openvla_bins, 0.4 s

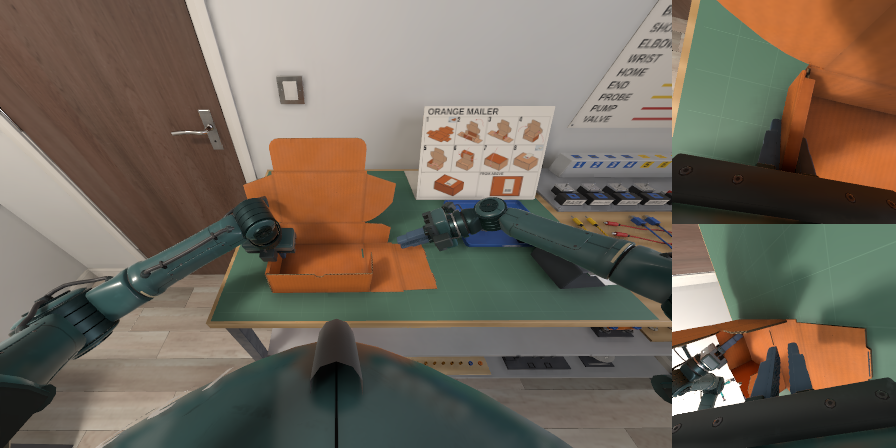R 182 48 606, -82 34 47, 57 58 58, 12. L -152 80 603, -1 43 90, 100 0 1, 9. Base. Head 0 45. Camera 1354, 0 -71 -70

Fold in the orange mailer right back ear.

126 96 158 126 120 130 27 128 128 128 128 128 128 0 128 128 128 128 128
